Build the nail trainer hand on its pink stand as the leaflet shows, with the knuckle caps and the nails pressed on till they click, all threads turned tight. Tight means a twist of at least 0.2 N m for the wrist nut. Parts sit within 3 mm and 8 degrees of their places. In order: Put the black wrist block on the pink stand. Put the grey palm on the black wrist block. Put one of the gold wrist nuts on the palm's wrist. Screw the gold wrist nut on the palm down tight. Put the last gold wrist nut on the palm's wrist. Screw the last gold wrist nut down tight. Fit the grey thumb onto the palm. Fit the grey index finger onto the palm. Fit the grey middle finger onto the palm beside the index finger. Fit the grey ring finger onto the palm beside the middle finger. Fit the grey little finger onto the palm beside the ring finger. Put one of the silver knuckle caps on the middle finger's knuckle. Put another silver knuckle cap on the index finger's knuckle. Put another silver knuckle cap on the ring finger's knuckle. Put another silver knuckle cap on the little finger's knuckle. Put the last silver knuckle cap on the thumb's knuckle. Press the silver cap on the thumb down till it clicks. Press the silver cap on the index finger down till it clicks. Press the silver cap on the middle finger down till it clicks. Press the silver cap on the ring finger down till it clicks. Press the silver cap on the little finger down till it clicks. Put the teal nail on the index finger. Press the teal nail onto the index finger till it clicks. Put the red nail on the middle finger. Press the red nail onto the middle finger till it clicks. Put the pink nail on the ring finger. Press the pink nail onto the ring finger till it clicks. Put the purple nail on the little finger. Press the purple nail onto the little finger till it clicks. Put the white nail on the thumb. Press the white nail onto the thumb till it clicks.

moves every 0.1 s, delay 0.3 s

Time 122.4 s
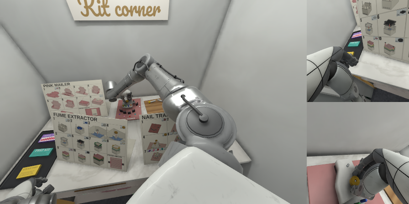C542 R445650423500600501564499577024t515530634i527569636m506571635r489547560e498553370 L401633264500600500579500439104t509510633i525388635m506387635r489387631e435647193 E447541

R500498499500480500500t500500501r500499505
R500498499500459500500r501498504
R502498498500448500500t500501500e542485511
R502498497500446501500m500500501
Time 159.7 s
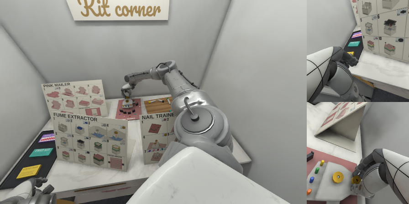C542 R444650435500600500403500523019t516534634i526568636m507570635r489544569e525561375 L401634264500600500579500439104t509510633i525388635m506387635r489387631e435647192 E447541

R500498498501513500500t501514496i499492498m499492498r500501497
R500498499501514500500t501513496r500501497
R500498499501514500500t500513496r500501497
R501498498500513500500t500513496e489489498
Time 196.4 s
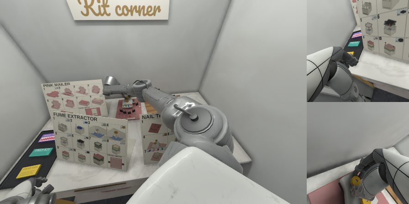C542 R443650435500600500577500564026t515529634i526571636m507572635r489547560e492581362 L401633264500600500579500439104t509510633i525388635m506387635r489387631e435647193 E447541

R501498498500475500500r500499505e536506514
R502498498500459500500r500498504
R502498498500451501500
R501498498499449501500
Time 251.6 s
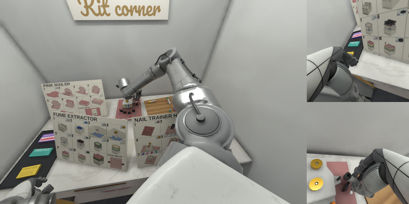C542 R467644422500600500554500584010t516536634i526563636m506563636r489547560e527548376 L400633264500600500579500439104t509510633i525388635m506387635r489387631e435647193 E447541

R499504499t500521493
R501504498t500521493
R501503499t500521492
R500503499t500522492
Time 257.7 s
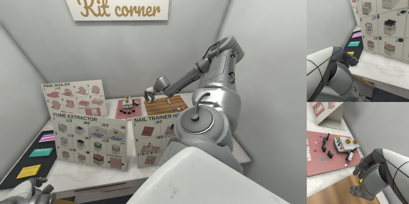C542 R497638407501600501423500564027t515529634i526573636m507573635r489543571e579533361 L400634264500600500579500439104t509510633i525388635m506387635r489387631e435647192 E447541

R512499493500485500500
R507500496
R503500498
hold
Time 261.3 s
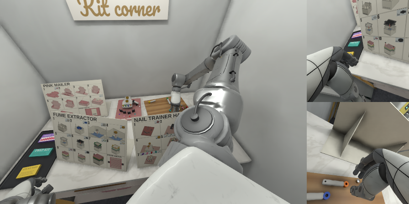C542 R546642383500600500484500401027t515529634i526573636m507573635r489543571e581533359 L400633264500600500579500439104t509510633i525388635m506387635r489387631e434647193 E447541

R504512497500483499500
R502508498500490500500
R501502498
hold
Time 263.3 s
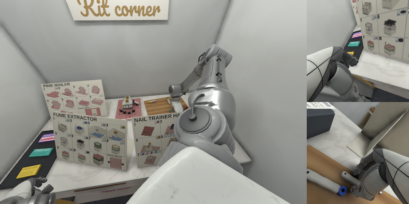C542 R553660381500600500521500402027t515529634i526573636m507573635r489543571e572542366 L400633264500600500579500439104t509510633i525388635m506387635r489387631e435647193 E447541

Rt501505500i500494500m500495500
Rt501504500i500494500m500495500
Rt501504500i500494500m500495500
Rt501504500i500493500m500495500
Rt500503499i499497499m500498499
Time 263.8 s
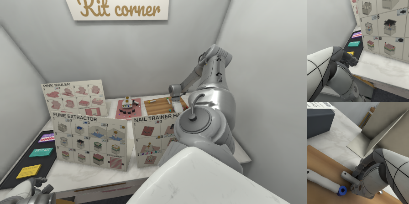C542 R553660381500600500521500402018t516533634i526567636m507568635r489543571e572542366 L400633264500600500579500439104t509510633i525388635m506387635r489387631e435647193 E447541

R500500499t501512496i498494497m500496497r500501498
Rt502520493i498491496m499492496r500500497
R500498499t502523492i498490496m499491496r500500497
R500492498t502521492i498489496r500500497
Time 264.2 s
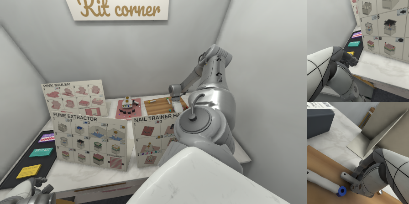C542 R553660381500600500521500402013t516534635i526563637m507564636r489543571e572542366 L400633264500600500579500439104t509510633i525388635m506387635r489387631e435647193 E447541

R500484498t502521493r500500497
R498472499501503500500t502521493r500500497
R493463501501506500500t502520493m500491496r500500497
R482461504500511500500t502521493r500501497
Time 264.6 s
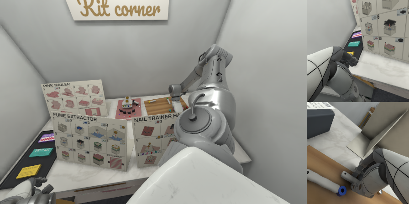C542 R553659381500600500521500402011t516536634i526563636m506563635r489544568e573541366 L400633264500600500579500439104t509510633i525388635m506387635r489387631e435647193 E447541

R469464507499515500500t502521493r500501497
R458473511499518500500t501521493r500501497
R452482513500518500500t501520493
R448491513500518500500t501520493r500501498
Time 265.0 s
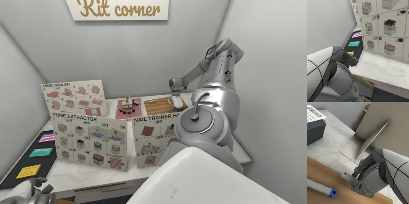C542 R549646382500600501512501401011t516536634i526563636m507563635r489544564e578535362 L400633264500600500579500439104t509510633i525388635m506387635r489387631e434647193 E447541

R447495513500518501500t501521493r500502499
R448498513500518501500t501521493e474509513
R448498513501518501500t501521493e474508512
R447499513501518500500t501521492e472509512
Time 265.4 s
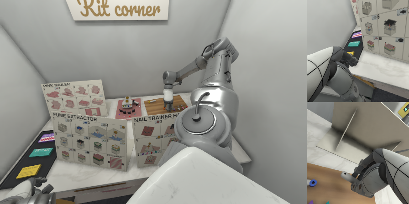C542 R530638388501600500487500401011t516536634i526563636m507563635r489545561e573535364 L400633264500600500579500439104t509510633i525388635m506387635r489387631e435647193 E447541

R447499513501518500500t501521492
R447499513501518501500t501521492
R448499513501519501500t501520493
R448499513501519501500t501520493
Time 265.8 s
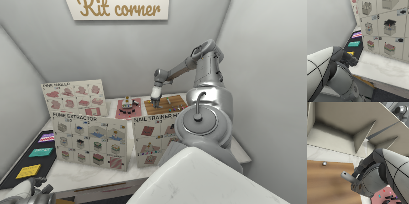C542 R508637394501600500462500408010t516536634i526563636m507563635r489547560e563539370 L400633264500600500579500439104t509510633i525388635m506387635r489387631e435647193 E447541

R448499513501518501500t501520493
R448501513501518501500t501520493
R448503512502518501500t501520493
R453507511502516501500t501520493e469511504
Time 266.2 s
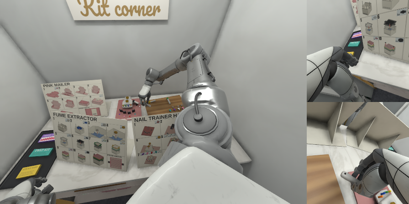C542 R486638400501600499438500421010t516536634i526563636m507563635r489547560e552543373 L400633264500600500579500439104t509510633i525388635m506387635r489387631e435647193 E447541

R460510509501514501500t501520493
R473512506501511501500t501520493
R485513503501508501500t501520493
R495509501501505501500t501520493
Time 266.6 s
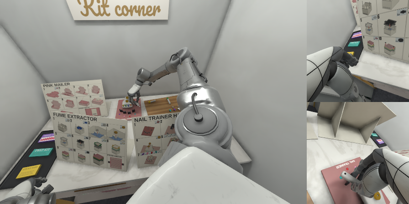C542 R465639405501600499421501439010t516536634i526563636m507563635r489547560e540548375 L400633264500600500579500439104t509510633i525388635m506387635r489387631e435647193 E447541

R499502499t501520493
Rt501520493
R500499498501500500500t501520493
Rt501520493
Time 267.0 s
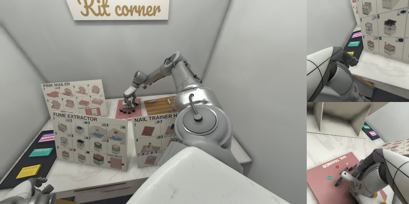C542 R458645408501600499414500449010t516536634i526563636m507563635r489547560e534552376 L400633264500600500579500439104t509510633i525388635m506387635r489387631e435647193 E447541

Rt501520493
R502502494t501520493
R504504490500501501500t501520492
R504505492t501520492
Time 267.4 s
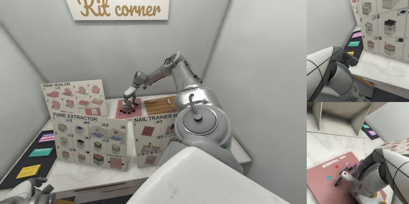C542 R457645408500600500414500449010t516536634i526563636m507563635r489547560e535552376 L400633264500600500579500439104t509510633i525388635m506387635r489387631e435647193 E447541

R502505496t501520493
R499505498t500520493
R499504499t500520493
R500504499t500520493
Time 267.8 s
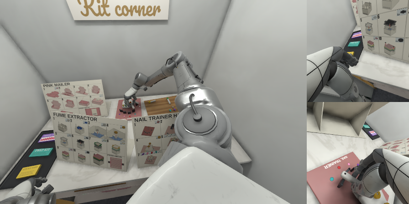C542 R459647405500600500413500450010t516536634i526563636m507563635r489547560e537552376 L400633264500600500579500439104t509510633i525388635m506387635r489387631e435647193 E447541

R501503498t500521493
Rt500521493
Rt500521492
R500499499t500521492
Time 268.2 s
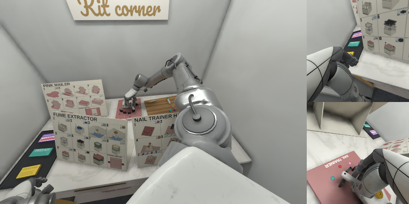C542 R458649405499600500413499450010t516536634i526563636m507563635r489547560e536554376 L400633264500600500579500439104t509510633i525388635m506387635r489387631e435647193 E447541

Rt500521492
R500499499t500520493
R500504499t500520493
R500508498t500520493
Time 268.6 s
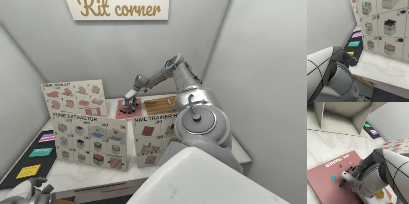C542 R458650405499600500413499450010t516536634i526563636m507563635r489547560e536554376 L400633264500600500579500439104t509510633i525388635m506387635r489387631e435647193 E447541

R500509498t500520493
R500507498t500520493
R500504498t500521492
Rt500521492
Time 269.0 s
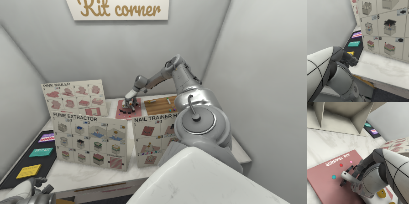C542 R458652405500600500413499450011t516536634i526563636m507563635r489547560e535556376 L400633264500600500579500439104t509510633i525388635m506387635r489387631e435647193 E447541

Rt500521492
Rt500521492
Rt500516495i499492497m499493497
Rt500505499i500497499m500498499
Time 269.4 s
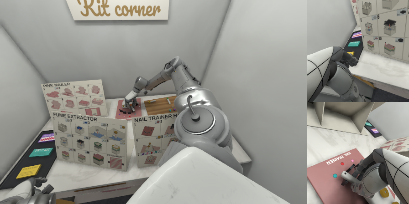C542 R458654405499600500413499450010t516536634i526563636m507563635r489547560e535557376 L400633264500600500579500439104t509510633i525388635m506387635r489387631e435647193 E447541

Rt500499500i500501500m500501500
hold
Ri499501500m500501500
Rt500500499i500501500m500501500
Rt500498500i500503500m500503500
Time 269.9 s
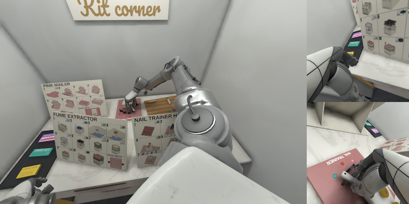C542 R458654405499600500413499450013t516534634i526564636m507564635r489547560e535557376 L400633264500600500579500439104t509510633i525388635m506387635r489387631e435647193 E447541

Rt500497500i500503500m500503500
hold
Rt500499500i500503500m500502500r500498504
R501497499i500502500r500497507
R501490499t500501500r500497507
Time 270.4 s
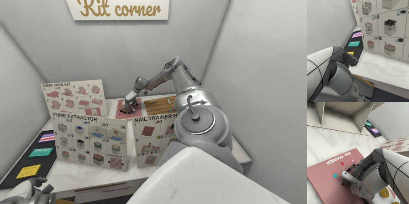C542 R458654405500600500413499450018t516533634i526567636m507567635r489547560e535557376 L400633264500600500579500439104t509510633i525388635m506387635r489387631e435647193 E447541

R502480498501500499500r500499506
R507470497501498499500r500500504
R515464497500494500500t500498500i500502499m500503500r500500503
R531470495500489500500t499496500i500503499m500504500
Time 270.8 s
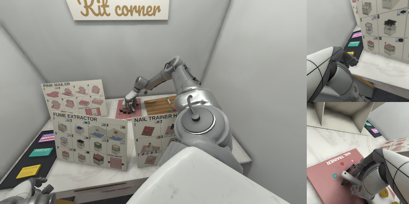C542 R458653405499600500413499450021t515532634i526569636m507569635r489544567e535556376 L400633264500600500579500439104t509510633i525388635m506387635r489387631e435647193 E447541

R546480493500484500500i500503500
R555489493499481499500
R556494493499480499500
R556498493499480499500e519493495
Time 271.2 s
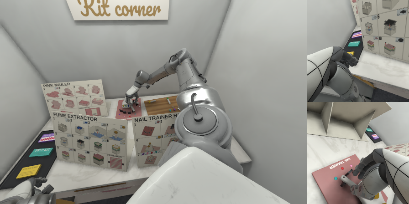C542 R465641405500600501418501443024t515531634i526571635m507571635r489543571e542547375 L400633264500600500579500439104t509510633i525388635m506387635r489387631e435647193 E447541

R556499492499481499500
R556499492499481499500
R557499492499480499500
R557500492499480499500
